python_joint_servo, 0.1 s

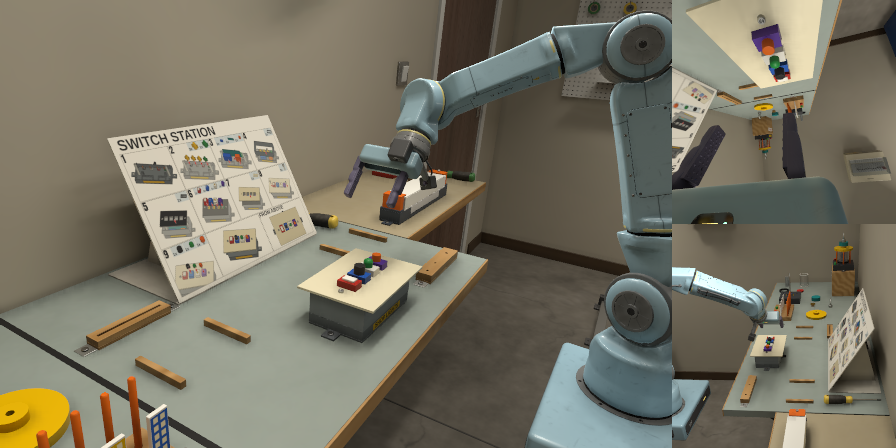R joints 30 13 42 107 16 70 -117, 474 168 190, 0 65 -76, -100 -1 -1, 72. Torso joints 405. Camera 125 903 437, 49 -80 -34, -84 -54 5
arm.servo_j([0.520, 0.230, 0.741, 1.862, 0.286, 1.230, -2.035])
arm.gripper.move(0.072)
torso.move(0.405)

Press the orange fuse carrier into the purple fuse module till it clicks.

finish()
